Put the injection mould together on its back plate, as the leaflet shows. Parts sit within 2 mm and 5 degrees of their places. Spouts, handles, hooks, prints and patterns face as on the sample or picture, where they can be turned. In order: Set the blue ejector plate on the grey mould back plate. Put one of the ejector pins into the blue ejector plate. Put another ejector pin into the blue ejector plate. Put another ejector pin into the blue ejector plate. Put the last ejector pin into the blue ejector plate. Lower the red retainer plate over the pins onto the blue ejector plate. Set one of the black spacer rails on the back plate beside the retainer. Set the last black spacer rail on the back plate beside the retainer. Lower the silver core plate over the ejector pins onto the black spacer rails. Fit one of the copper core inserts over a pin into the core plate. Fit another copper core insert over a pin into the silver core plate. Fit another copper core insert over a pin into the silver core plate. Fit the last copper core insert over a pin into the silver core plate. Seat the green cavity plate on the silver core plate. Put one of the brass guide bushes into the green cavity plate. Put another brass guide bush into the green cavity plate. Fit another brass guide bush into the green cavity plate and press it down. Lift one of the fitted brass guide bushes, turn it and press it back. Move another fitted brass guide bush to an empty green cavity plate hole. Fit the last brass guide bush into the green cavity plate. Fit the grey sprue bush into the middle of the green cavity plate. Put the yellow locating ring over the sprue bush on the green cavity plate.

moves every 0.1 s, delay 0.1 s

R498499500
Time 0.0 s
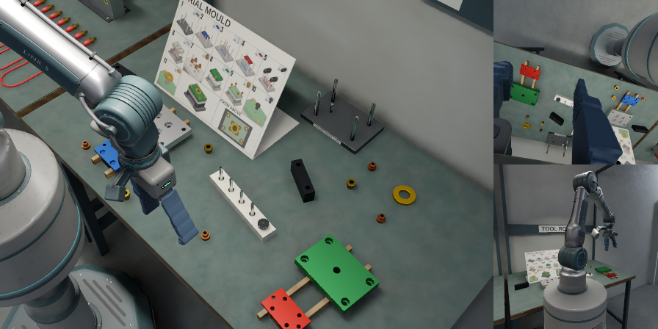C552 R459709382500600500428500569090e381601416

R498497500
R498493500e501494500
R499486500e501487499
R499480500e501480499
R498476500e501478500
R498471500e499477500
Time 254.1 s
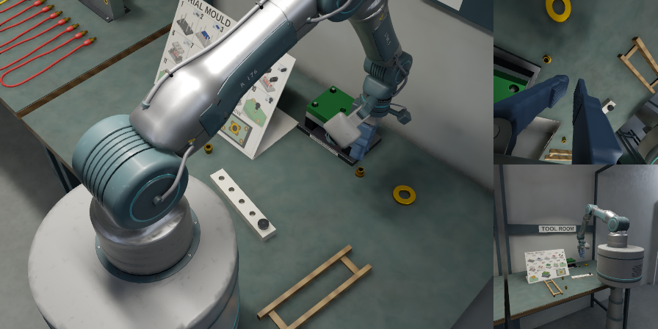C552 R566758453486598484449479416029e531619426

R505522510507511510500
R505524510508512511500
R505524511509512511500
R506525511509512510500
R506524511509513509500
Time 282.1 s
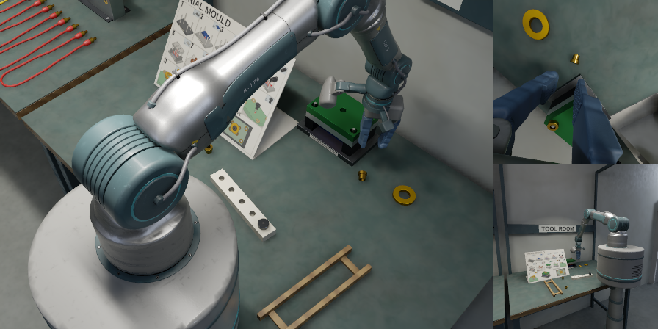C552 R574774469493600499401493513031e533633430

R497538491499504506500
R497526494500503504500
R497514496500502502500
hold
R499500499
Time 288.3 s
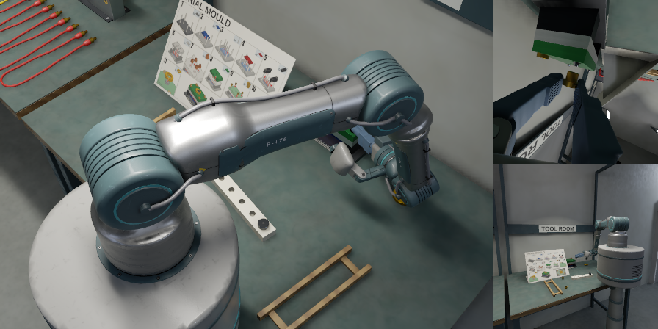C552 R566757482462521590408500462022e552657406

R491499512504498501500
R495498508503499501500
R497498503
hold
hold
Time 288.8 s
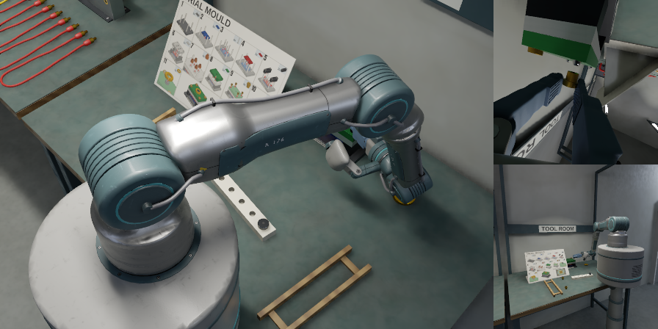C552 R565757485461517590408500460022e551661408

R498500500
R498501500
R498503501500501499500
R499503501
R499504500
R499505500
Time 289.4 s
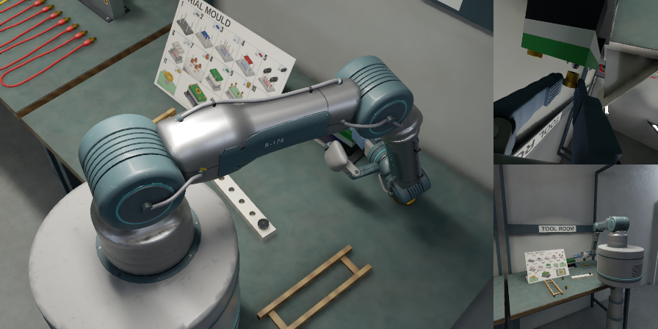C552 R564759486462518591408500461022e551662408

R499506500
R498506500
R498505500
R499504500
R499503500
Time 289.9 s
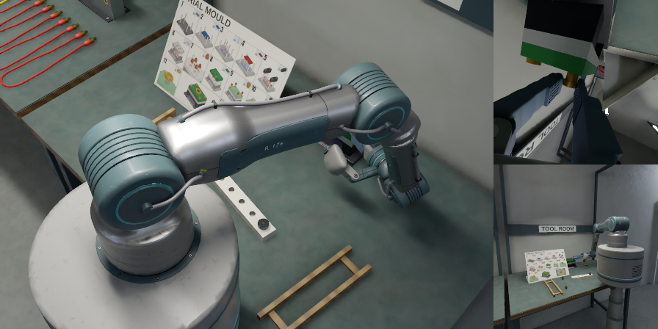C552 R565762485462518591408500461022e551666408

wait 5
R498499500
hold
R498499501
hold
hold
R498499500500500500510
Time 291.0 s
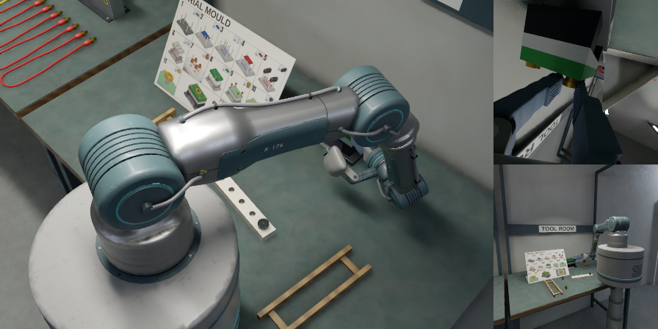C552 R565763485462518591408500461022e550667408

R498499500500500500505
hold
hold
hold
hold
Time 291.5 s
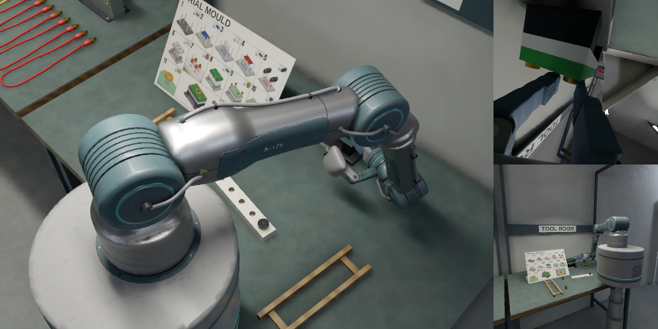C552 R564763486462518591408500461028e550667408

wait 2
R498496500
R498494500
R498490500
R497487500
R498480500
R497477500500500500506
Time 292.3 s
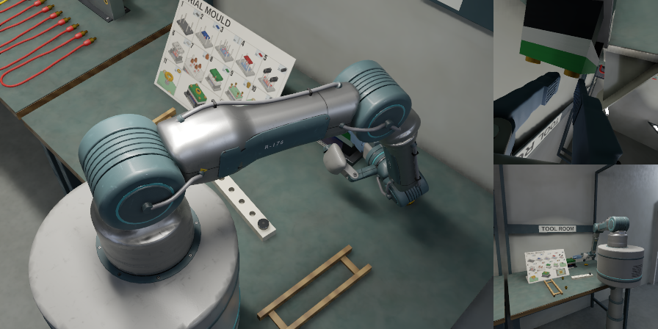C552 R564758485462518591408500461028e551661408

R496476499499499501500
R494480497497499503500
R490487495493498506500
R486494493490498508500
R482500492487497510500
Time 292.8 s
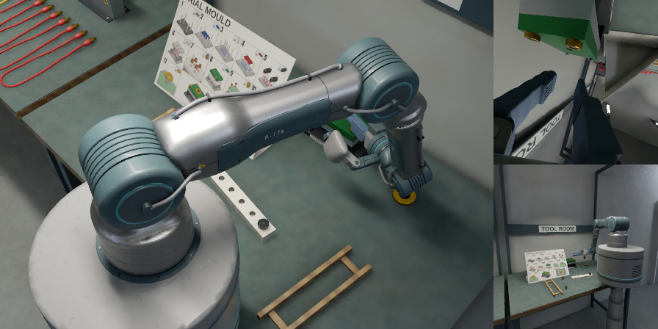C552 R561751484460522589408492460034e551650408

R480504491485497511500
R479506491484497511500
R478507491484497511500
R478506491483497510500
R478506491482497510500
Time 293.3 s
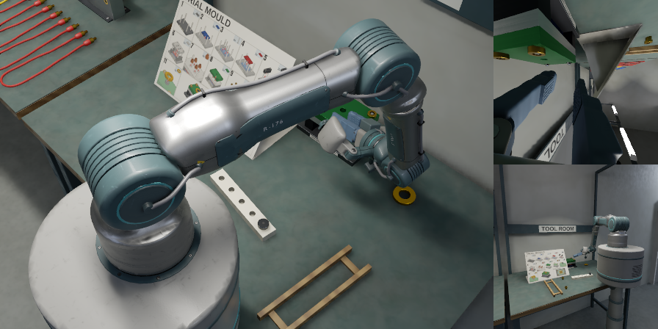C552 R552753479451535579414465462034e549643410

R478506491482498508500
R477506491482498508500
R476506492482498507500
R476506492481498506500
R476507492481498505500
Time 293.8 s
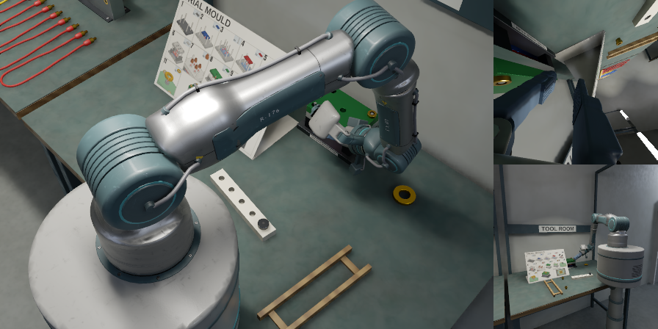C552 R541757475442551564422443475034e545636415

R476507492481498504500
R476508493480498503500
R475508493480498502500
R475507494480499501500
R474507494481499499500
